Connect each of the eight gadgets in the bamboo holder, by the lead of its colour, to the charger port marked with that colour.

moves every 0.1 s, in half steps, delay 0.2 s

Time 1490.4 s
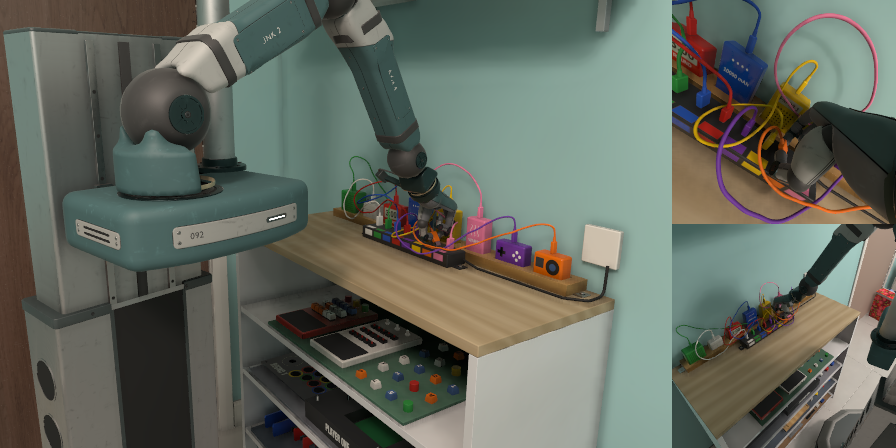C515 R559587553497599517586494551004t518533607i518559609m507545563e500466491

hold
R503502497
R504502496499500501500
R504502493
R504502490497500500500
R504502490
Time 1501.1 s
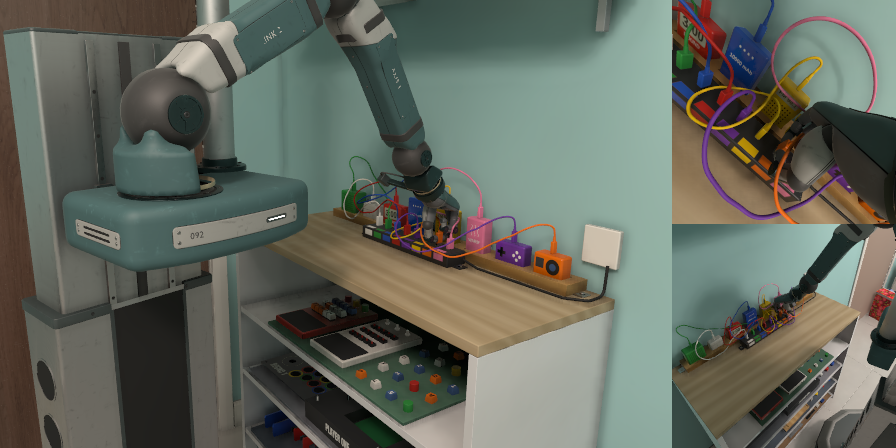C515 R561587549501600507580495560004t518532607i519559609m507544566e500466490

R499502501
hold
hold
hold
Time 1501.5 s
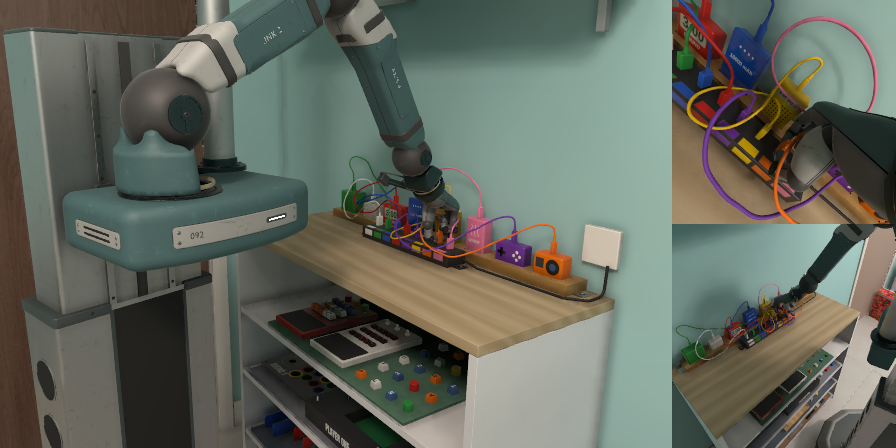C515 R561587549501600507580495560004t518533607i519559609m507544566e500466490

hold
R499504501t500507497i501493496m500500501
R499506501500498500500t501511495i502489494
R499506501499498499500t501514493i502486492m500500499
R500508503i502486493m500500497
R500508503497498500500
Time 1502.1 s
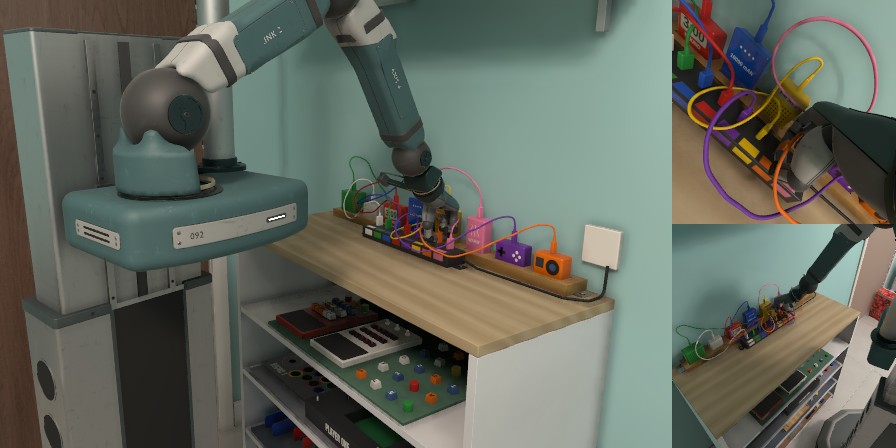C515 R561587549501600507579494561004t518533606i519559608m507544567e500466490

R500508503497496500500i496487493m500501497
Ri495494496
Ri496495497
Rt502511495i497494496
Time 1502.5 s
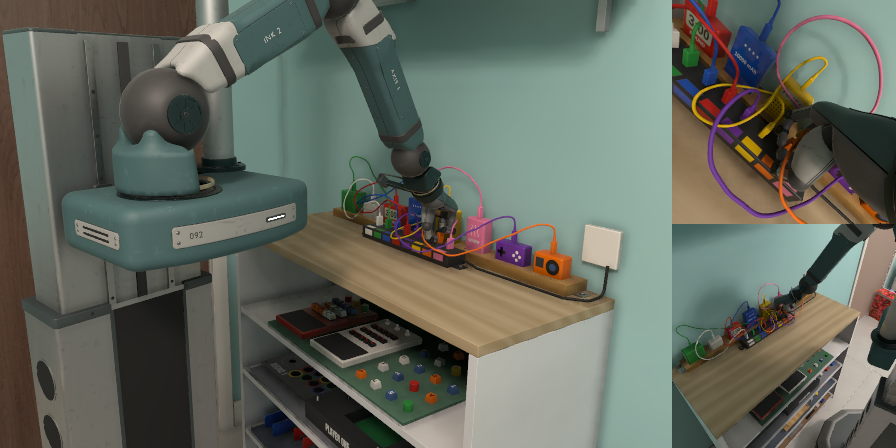C515 R560588549501600506578495562000t517536605i525551606m506545564e500466491

Rt502512495i500491495
R508504494
hold
hold
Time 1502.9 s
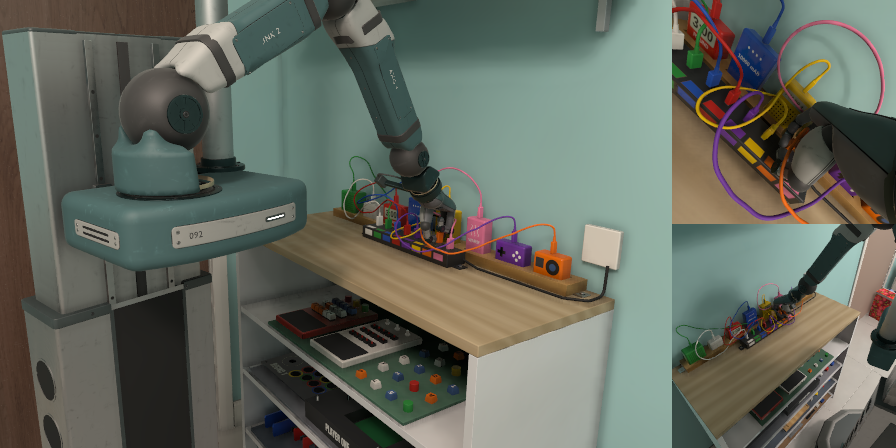C515 R560588550501600506578495562000t518536605i522551606m507546563e500466491

R510504499t501513494i499492495
Ri498492495
R508504500t501508496i499496496m500499501
R507502499t501500499i499506499m500497505
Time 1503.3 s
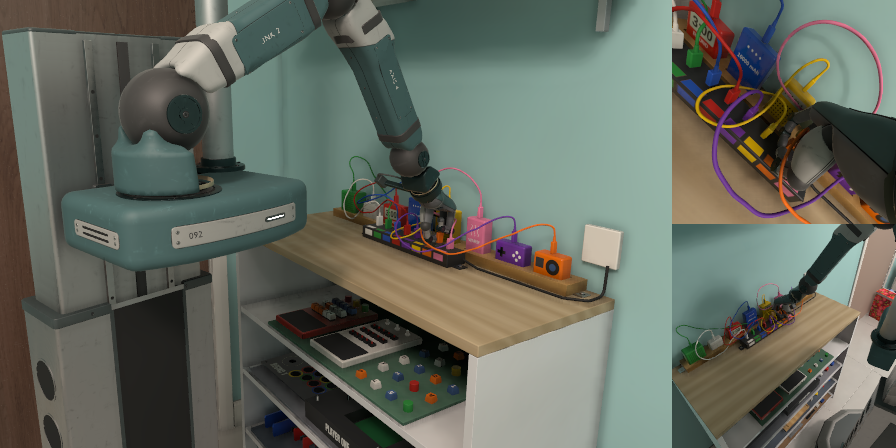C515 R560588550501600506578495562000t517537606i521551607m507546563e500466491

R508502500t500493501i497513501m500498509
Rt500491501i497514501m500499506
R510502499t501491502i497514502m500500505
Rt500496500i497513501m500500505
